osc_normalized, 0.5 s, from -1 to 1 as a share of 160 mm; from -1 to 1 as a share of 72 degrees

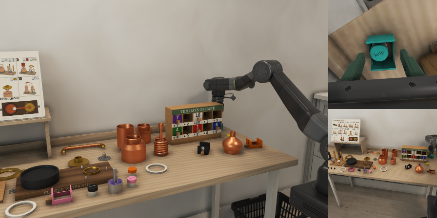R 753 88 47, 0 0 -100, -91 40 0, 64. Base. Camera -600 1034 506, 89 -40 -23, -41 -91 0

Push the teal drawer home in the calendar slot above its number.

[-0.002, -0.003, -0.156, 0.000, 0.000, 0.000, -0.17, 0.000, 0.000, 0.000]
